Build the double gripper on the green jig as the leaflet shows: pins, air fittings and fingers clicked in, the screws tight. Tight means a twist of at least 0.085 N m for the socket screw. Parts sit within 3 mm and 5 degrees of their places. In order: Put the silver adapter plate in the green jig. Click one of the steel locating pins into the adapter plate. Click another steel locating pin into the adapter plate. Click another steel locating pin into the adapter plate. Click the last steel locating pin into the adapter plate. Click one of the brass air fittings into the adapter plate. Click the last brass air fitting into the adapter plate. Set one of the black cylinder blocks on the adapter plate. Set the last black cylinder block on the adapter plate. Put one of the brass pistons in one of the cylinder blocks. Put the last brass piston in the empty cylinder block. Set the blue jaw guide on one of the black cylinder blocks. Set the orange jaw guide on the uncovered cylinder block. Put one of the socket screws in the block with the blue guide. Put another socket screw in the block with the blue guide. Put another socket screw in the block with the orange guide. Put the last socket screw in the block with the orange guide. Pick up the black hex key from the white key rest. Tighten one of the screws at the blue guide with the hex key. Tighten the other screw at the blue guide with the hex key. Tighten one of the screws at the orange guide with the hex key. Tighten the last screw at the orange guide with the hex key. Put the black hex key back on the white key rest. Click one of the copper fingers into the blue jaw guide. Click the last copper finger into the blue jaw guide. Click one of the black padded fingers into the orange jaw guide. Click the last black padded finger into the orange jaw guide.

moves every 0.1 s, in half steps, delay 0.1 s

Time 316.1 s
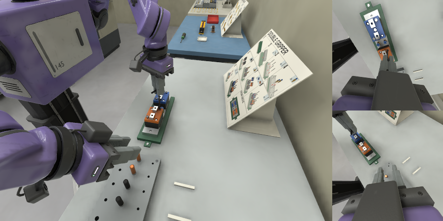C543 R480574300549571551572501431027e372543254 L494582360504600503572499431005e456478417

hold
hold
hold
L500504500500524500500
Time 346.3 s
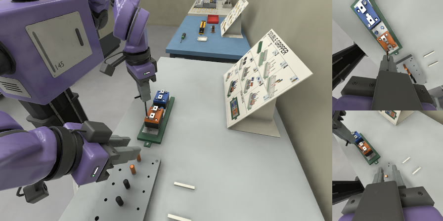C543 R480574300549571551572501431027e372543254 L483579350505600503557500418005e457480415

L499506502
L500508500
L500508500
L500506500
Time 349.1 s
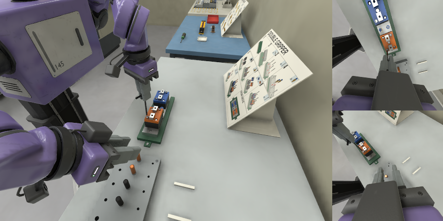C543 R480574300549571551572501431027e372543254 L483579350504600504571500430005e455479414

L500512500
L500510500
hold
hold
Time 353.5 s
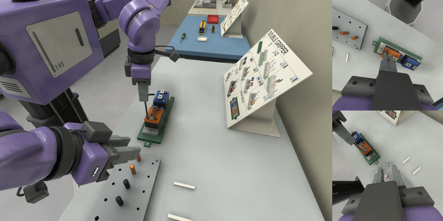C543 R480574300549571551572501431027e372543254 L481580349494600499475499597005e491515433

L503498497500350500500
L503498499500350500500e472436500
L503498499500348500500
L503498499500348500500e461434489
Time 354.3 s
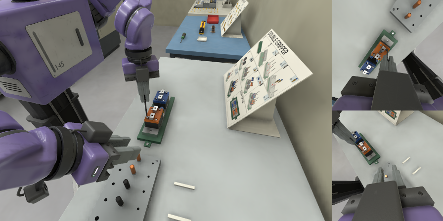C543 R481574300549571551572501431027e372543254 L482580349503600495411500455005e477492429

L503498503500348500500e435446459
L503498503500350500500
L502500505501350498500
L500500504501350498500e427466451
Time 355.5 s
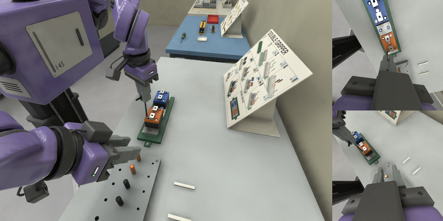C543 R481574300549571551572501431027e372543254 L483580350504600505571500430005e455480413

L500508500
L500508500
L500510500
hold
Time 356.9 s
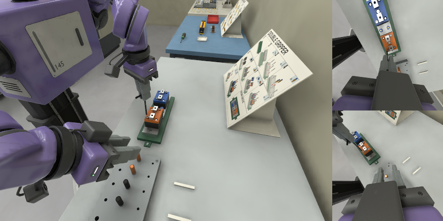C543 R480574300549571551572501431027e372543254 L483578350505600505571500430005e456479415

hold
hold
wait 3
L502506501
L502514501499500497500
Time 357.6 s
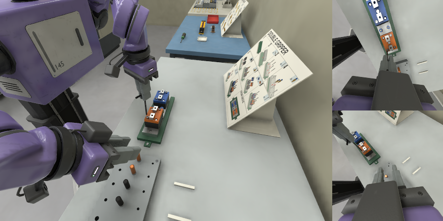C543 R480574300549571551572501431027e372543254 L483578350505600505571500430005e456479414

L502518501
L500516500
L500512500
L500510500
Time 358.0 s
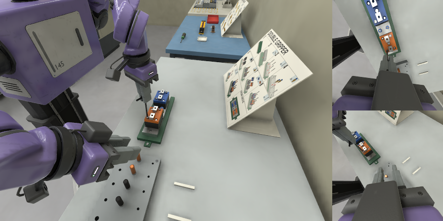C543 R480574300549571551572501431027e372543254 L483581350506600505571499430005e456480413

hold
L500504500
hold
hold
L500502500500524500500
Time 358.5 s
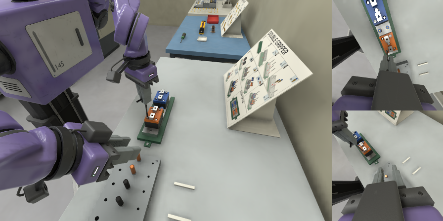C543 R480574300549571551572501431027e372543254 L483582350506600505571499430005e456480413

L500502500500552500500
L500504500500592500500e545512533
L500504500500622500500
L501504498500642500500e574532553
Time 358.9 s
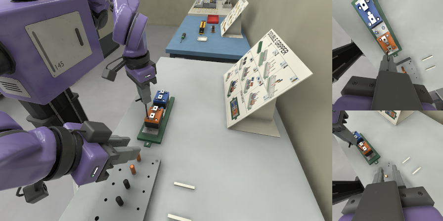C543 R480574300549571551572501431027e372543254 L483582350507600503551499414005e458481415

L501504498502650501500
L499504497502652501500e580552553
L499504497502652501500
L499504497501652503500e573566549
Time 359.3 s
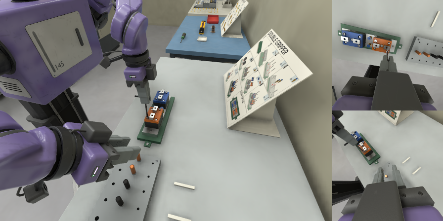C543 R480574300549571551572501431027e372543254 L483582349508600497469500405005e470486424

L496504499501650503500e569572543
L496504499499650502500
L496504500500650500500e555578530
L496504500500652500500
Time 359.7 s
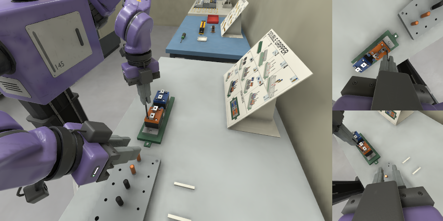C543 R481574300549571551572501431027e372543254 L483582349503600493407500464005e482497431

L496504500500652500500e541578516
L497504503500652500500
L497504503499652502500e529572503
L497504503499652502500
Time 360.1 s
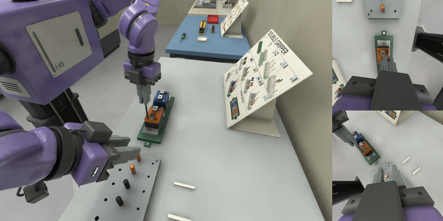C543 R480574300549571551572501431027e372543254 L482582349497600494414500550005e489509434

L497504503499652502500e520570493
L497504503499652502500
L499504504499648502500e512560487
L499504504499626502500
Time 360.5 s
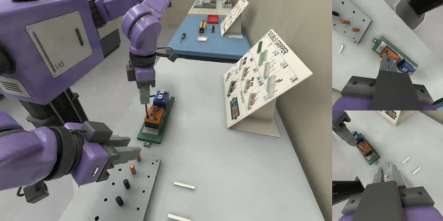C543 R481574300549571551572501431027e372543254 L482582349493600500496500600005e492522433

L499504504500602500500e506540491
L499504504500576500500
L499504504502562501500
L499504502502564501500e502526490
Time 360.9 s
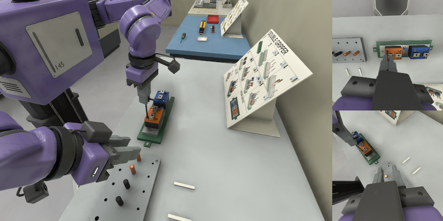C543 R480574300549571551572501431027e372543254 L482582350495600503552500585005e493527431

L501504503502574501500
L501504503502584501500
L500504504502586501500e501534492
L501504503502576501500
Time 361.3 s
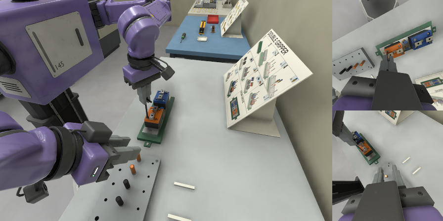C543 R480574300549571551572501431027e372543254 L482582350496600506579499562005e493530430

L501504503502560501500
L501504503502538501500
hold
hold
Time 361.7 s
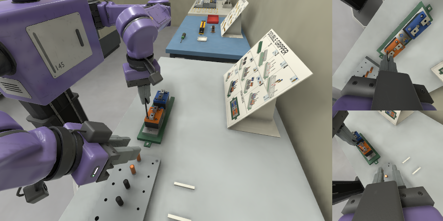C543 R480574300549571551572501431027e372543254 L482582350498600507595500530005e493534430

hold
hold
L499502502503494499500
L499502502503482499500
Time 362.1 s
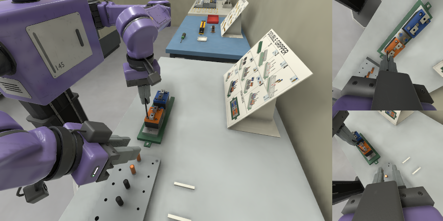C543 R480574300549571551572501431027e372543254 L482582350498600507596500528005e493535430

L499502502501472498500
L499500502500470500500e500494500
L499498502500476500500
L499492502
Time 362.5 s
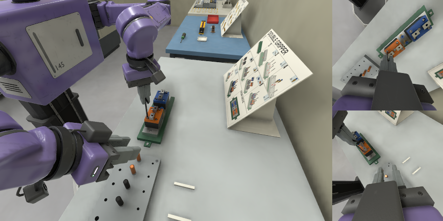C543 R480574300549571551572501431027e372543254 L482582350498600506591499541005e493533430

L499484502
L499474502
L500462500
L500450500500498500500
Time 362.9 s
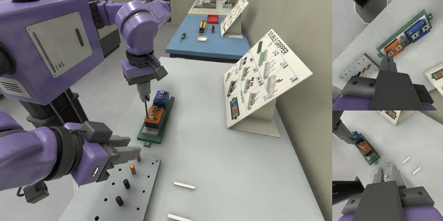C543 R480574300549571551572501431027e372543254 L482579350497600507590499545005e493531430

L506444500504484500500
L512444503510466497500
L522460504517438494500e482436480
L529476507523418492500e478438474
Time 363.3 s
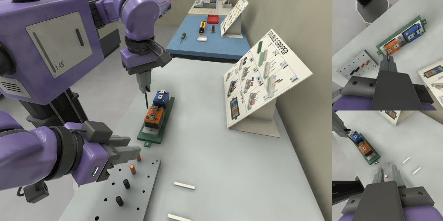C543 R480574300549571551572501431027e372543254 L483570351497600510584497555005e492523429

L534490507525404491500e475442471
L536494508527398491500e471444465
L536496506527396491500e470450462
L535494505527394491500e469458460
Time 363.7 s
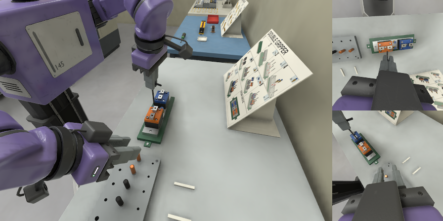C543 R480574300549571551572501431027e372543254 L490568352492597524534481592005e487511423

L533494504528396494500e471470458
L531494504527396498500e475482460
L531494504526396504500e482494465
R501500503 L530494501523396507500e490504472
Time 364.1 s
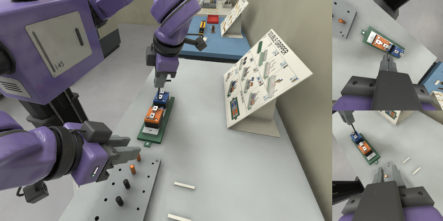C543 R480574300549571551572501431027e372543254 L494567352479593529482467593005e483507417

R506494517500502500500 L530494499521396513500
R512488535500506500500 L529496497517396516500
R520480562500514500500 L530494495515396521500
R528472587500520500500 L531494493512396524500
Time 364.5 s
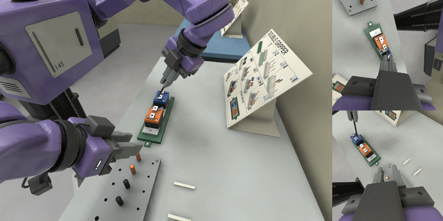C543 R482572304550571549569501428027e374538254 L500566352453587517432452555005e482509414

R532468603500522500500 L532494491509396525500
R536464609501524498500 L534494490509396527500
R535464611501524498500e585370525 L535492488509398527500
R535466611501524498500 L535492488507402526500
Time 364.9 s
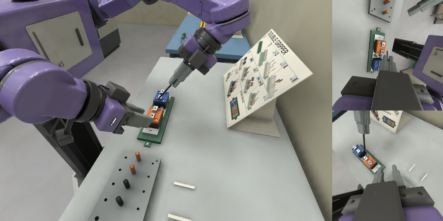C543 R488568319556571543560501420027e383524254 L505565350439579492421440512005e485511418

R536478603501520498500 L532494489506412524500
R539492591501516498500 L529498492503428519500e510488560
R540510572501510498500 L519508495503450514500
R540524555503506499500 L512516496501470507500
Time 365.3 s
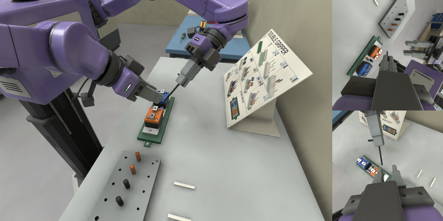C543 R494565336561571535550500414027e399502263 L510565349440571464434430472005e487509428

R535528536 L506516496
R527526519
R516516509
hold
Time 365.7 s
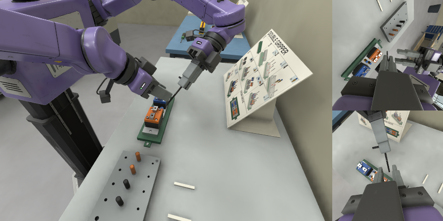C543 R500569342561571535549501413027e410495270 L512567348442570459438429466005e488509431

hold
hold
hold
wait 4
R507508505498502499500
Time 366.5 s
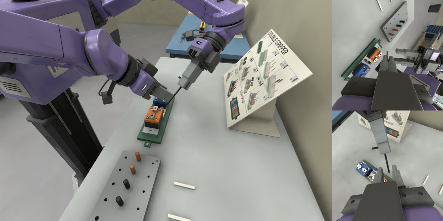C543 R500570342562570535549501413027e412496270 L511567348442570459438429466005e488509431

R515518510
R521526513
R523526513
R521524513
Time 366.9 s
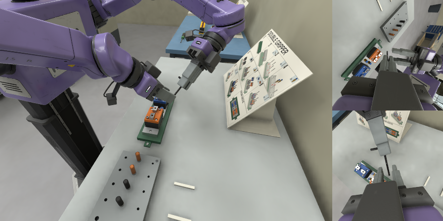C543 R503573344562571534548500412027e415496272 L511567348442570459438429466005e488509431

R515518510500500500500
R509512506
hold
R502502501
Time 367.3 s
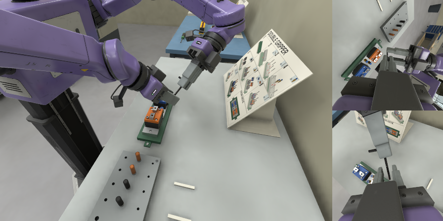C543 R505576346562571534548500412027e420498273 L511567348442570459438429466005e488509431

R500500500500500500474
hold
hold
hold
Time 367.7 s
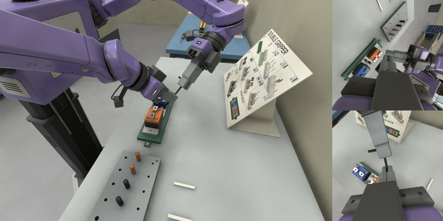C543 R505576346562571534548500412005e420498273 L511567348442570459438429466005e488509431

hold
hold
L500500500500500500522
hold
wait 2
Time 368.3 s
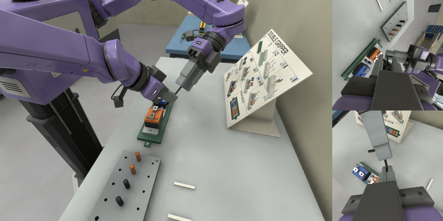C543 R505576345562571534548500412005e420498273 L511567348442570459438429466027e488509431

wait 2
L510486508
L523470518
L538452528
R500500500500502500500 L546444536
R502504490503512503500 L549448545503500497500
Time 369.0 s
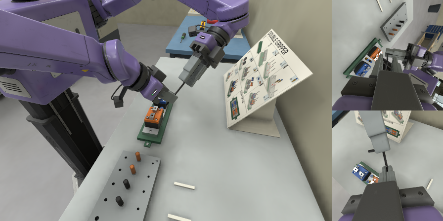C543 R505576345562571534548500412005e420498273 L514563350442570459438429466027e488509431

R503510475507526509500 L549460556508500490500
R504520457513546516500 L548480575515498478500
R506526442517562522500 L548496595523498468500
R505532433518572525500 L550506613528498462500
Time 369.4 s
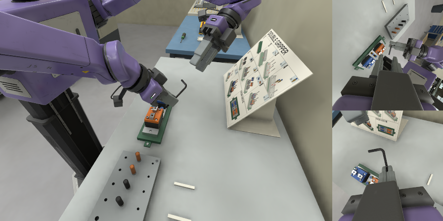C543 R506577342563573528536505407005e420498273 L523556359446575462435434463027e488508433

R506532431519576527500 L552510622532500459500
R504534431519576527500 L553510627532500457500
R504534431519576527500e514496512 L553510625532500457500
R501534432519576527500e516498513 L554508623532498457500
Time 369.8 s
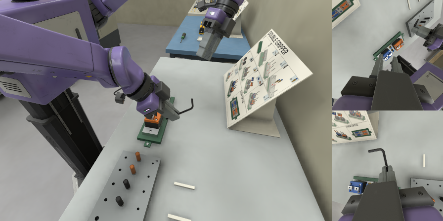C543 R507583330559580511492519402005e422498274 L532557379466591475422458453027e483498442

R500534431519576527500e518498514 L550506617530498458500
R501532434519576527500e519498516 L545504604527500464500
R501532434519576527500e520500514 L537504586523500470500
R500532435521576528500e521506513 L527504562517500479500
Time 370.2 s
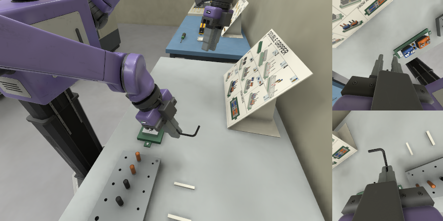C543 R507589317545589495442525422005e425498277 L541558401491599493416489447027e477490451

R500534435521576528500e522510509 L520502542512500486500
R498534435519576527500e523514507 L511500522508500490500
R497532436519576527500e524518505 L505498509
R497532438519576527500e525524503 L499500502501500498500
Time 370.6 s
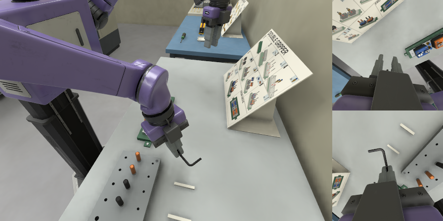C543 R507595308529595491414522454005e428499278 L544559408499600499415499447027e475488453

R499532439520576525500e525528501
R499538444520572525500e528534500
R500546451517566522500e528540500
R500558461512552518500
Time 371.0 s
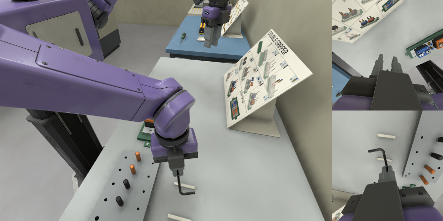C543 R507600297510599494400509499005e432504278 L544559408500600500415500447027e475488453

R500566474508534512500
R499560487504518506500
R498546495
R498526499
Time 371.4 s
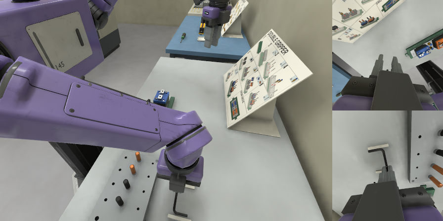C543 R507611292499600499403500523005e437511279 L544559408500600500415500447027e475488453

hold
hold
L500500500
hold
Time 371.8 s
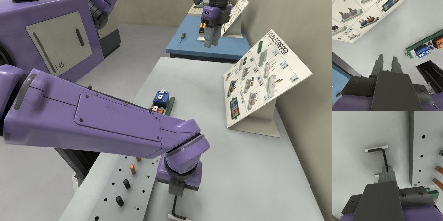C543 R507614292500600499403500524005e438513279 L544559408500600500415500447027e475488453

hold
R500500500
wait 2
R503506499502500501500
R504514500
R504518500
R504518500503498499500
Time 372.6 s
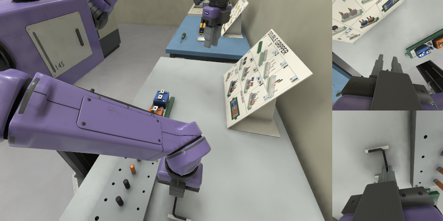C543 R507616292499600500403499524005e439514279 L544559408500600500415500447027e475488453

R502514501
R500512500
hold
hold
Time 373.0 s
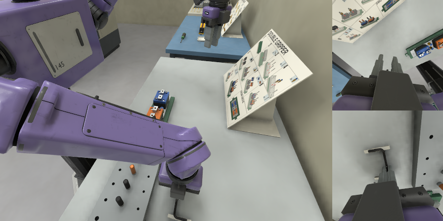C543 R508618292500600501403499523005e440515279 L544559408500600500415500447027e475488453

hold
hold
R500504500500500500518
hold
hold
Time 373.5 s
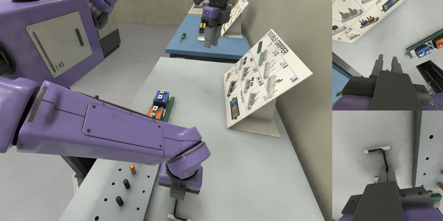C543 R507618292500600501403500523023e440516279 L544559408500600500415500447027e475488453

hold
hold
hold
R498476499e490490494
R497454503500496500504e482478491
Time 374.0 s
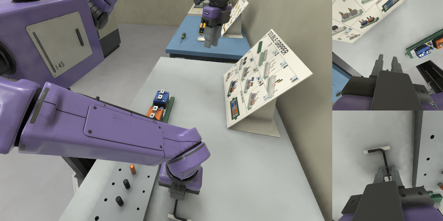C543 R508618292500600501403500523023e440516279 L544559408500600500415500447027e475488453

R485440511500478500500e472470484
R471444523500456500500
R458452530500436500500
R451458536500426500500
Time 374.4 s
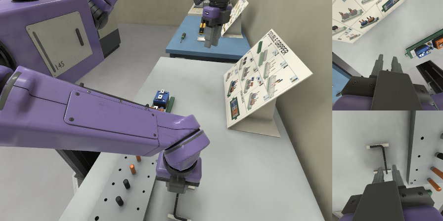C543 R505609294500600501400500508027e434510276 L544559408500600500415500447027e475488453

R448464538500420500500e458482475
R448466539500418500500e459490473
R448466539499418502500e461494474
R448466539499418502500e462494476
